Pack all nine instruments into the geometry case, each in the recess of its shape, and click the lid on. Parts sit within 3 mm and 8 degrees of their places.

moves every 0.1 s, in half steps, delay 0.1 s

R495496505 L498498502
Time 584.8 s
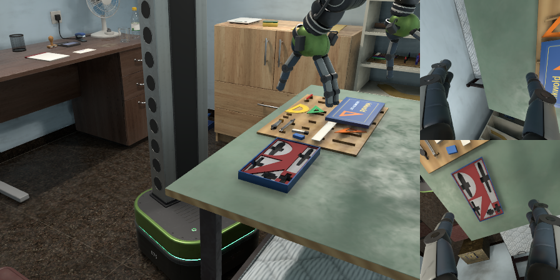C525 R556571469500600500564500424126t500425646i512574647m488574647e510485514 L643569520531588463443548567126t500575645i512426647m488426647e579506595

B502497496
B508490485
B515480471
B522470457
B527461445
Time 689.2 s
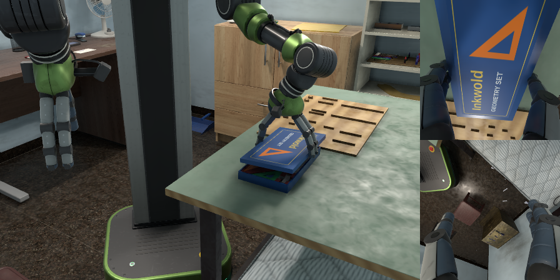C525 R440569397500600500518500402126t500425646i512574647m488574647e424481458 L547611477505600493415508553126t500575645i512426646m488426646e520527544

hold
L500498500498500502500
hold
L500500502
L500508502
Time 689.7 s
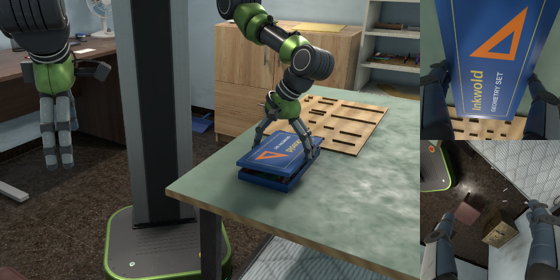C525 R440569397500600500518500402126t500425646i512574647m488574647e424481458 L546612475504600492415508553126t500575645i512426646m488426646e520527543

L500516502
L498516498
L497510495
L497506495502500498500
L498504498505500497500
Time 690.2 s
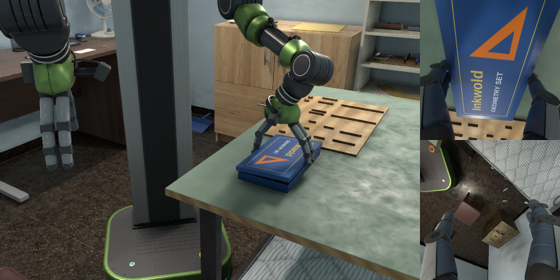C525 R440569397500600500518500402126t500425646i512574647m488574647e424481458 L545615474504600493415507553126t500575645i512426646m488426646e521526541

L501502496505500497500
L505500497
L505504497505500505500
L502508498506500509500
L502512498506500509500
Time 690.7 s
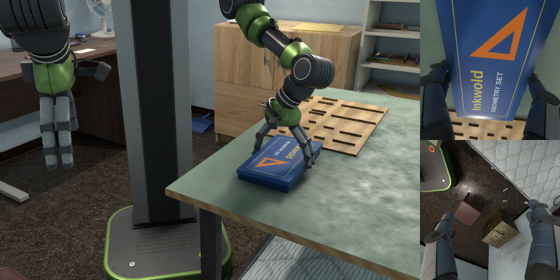C525 R440568397500600500518500402126t500425646i512574647m488574647e424481458 L546616474503600497415504553126t500575644i512426646m488426646e523525537

L500516500
L500518500
L500522502
L500524502
L500524502
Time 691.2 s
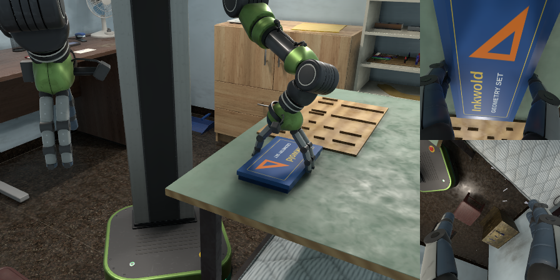C525 R440568398500600500518500402126t500425646i512574647m488574647e424480458 L546618474501600498415502553126t500576644i512426646m488426645e525524534

hold
L500516502
L500504502
L500492502
L500484502
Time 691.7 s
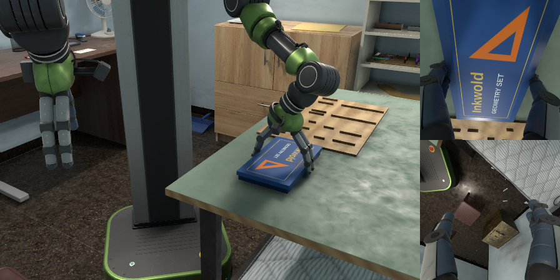C525 R440569398500600500518500402126t500425646i512574647m488574647e424480458 L546618474500600499415500553126t500576644i512427646m488427646e525524534

L500478502
L498480502
hold
hold
L500496502
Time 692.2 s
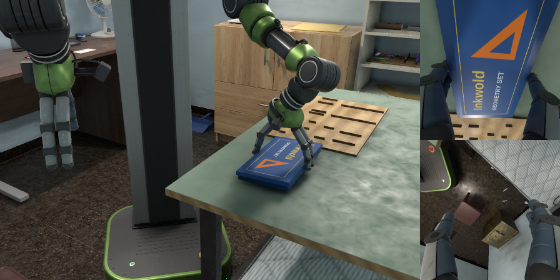C525 R440568397500600500518500402126t500425646i512574647m488574647e424481458 L546616474500600499415501553126t500575644i512428646m488428646e524525535

hold
L500498502
L500502500503500505500
L502506500508500512500
L502506500508500512500
L500502502
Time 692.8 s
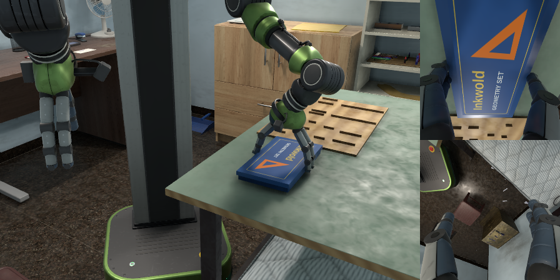C525 R440568397500600500518500402126t500425646i512574647m488574647e424481458 L546617473494600502415494553126t500575644i512428646m488428646e527523531

hold
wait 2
Lt500485505i500512504m500512504
Lt500501500i500501500m500501500
Lt500502500i500499500m500499500
Lt500502500i500498500m500498500
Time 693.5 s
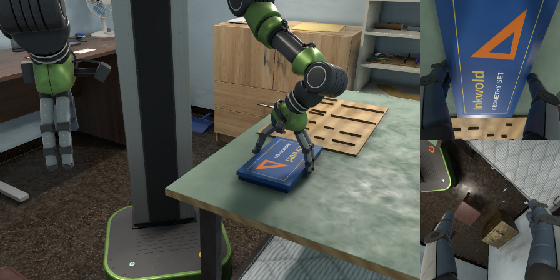C525 R440569397500600500518500402126t500425646i512574647m488574647e424481458 L546617473493600503415493553126t500577644i512426646m488426646e527523530

Lt500503499i500497500m500497500
Lt500506497i500493497m500493497
Lt500507496i500491495m500491495
Lt500505497i500494496m500494496
Lt500502498
hold
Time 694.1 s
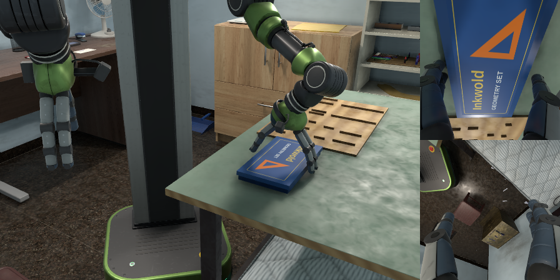C525 R440569397500600500518500402126t500425646i512574647m488574647e424481458 L546617474494600503415493553126t500584640i512417642m488417642e527523531

hold
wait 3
L500494502
L498482502
L497466505495500495500
L494448511493500486500
